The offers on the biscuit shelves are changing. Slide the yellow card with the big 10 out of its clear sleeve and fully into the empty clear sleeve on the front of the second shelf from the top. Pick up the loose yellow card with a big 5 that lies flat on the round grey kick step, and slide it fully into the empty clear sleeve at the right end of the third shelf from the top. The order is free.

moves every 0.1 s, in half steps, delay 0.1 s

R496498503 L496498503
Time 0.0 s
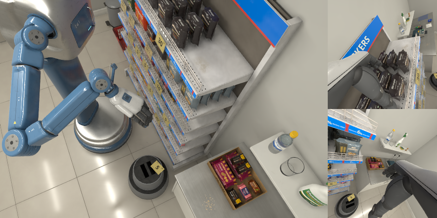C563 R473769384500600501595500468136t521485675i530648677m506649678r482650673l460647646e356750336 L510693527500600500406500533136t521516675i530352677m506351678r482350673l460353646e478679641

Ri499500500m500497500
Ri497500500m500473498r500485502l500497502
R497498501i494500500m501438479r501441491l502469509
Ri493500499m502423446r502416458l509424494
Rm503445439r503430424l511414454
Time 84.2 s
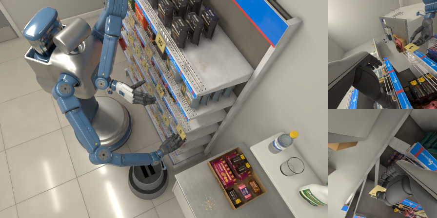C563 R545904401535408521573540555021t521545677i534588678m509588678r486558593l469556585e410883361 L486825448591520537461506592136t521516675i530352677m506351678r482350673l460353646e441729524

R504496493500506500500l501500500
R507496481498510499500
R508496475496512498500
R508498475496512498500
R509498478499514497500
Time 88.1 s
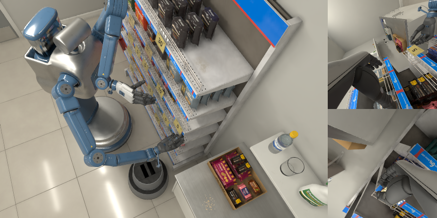C563 R542903400539410518582543539022t521545677i534588678m509588678r486558593l470556585e402885358 L486825448591520537461506592136t521516675i530352677m506351678r482350673l460353646e441729524

R494496495
R492498489
R490498488499500502500
R478494482493500514500
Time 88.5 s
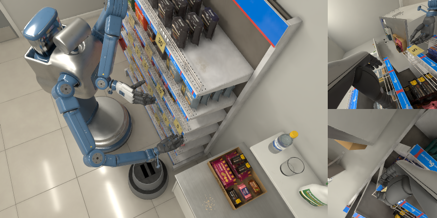C563 R541903398539410518582543539022t521545677i534588678m509588678r486558593l470556585e401885357 L486825448591520537461506592136t521516675i530352677m506351678r482350673l460353646e441729524

R465490476486500527500
R456486471484500532500
R458488477485498530500
R473492486487498521500
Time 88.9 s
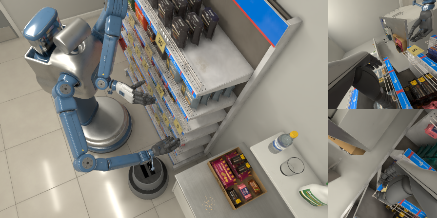C563 R535902393555420525572560535022t521545677i534588678m509588678r486558593l470556585e389875347 L486825448591520537461506592136t521516675i530352677m506351678r482350673l460353646e441729524

hold
hold
hold
R484494523500500500500
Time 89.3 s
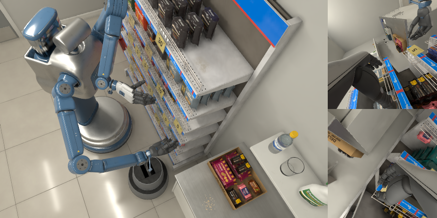C563 R533902392560425529568566533022t521545677i534588678m509588678r486558593l470556585e384870343 L486825448591520537461506592136t521516675i530352677m506351678r482350673l460353646e441729524

R467490548499500502500
R454486573498500504500
R448484586497500505500
R443484590497500505500
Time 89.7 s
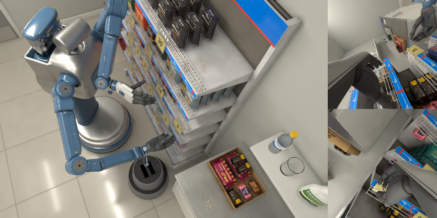C563 R526901403561426529566568532022t521545677i534588678m509588678r486558593l470556585e379871342 L486825448591520537461506592136t521516675i530352677m506351678r482350673l460353646e441729524

R445486591497500505500e476510499
R447488592
R449490595497498501500
R453494597
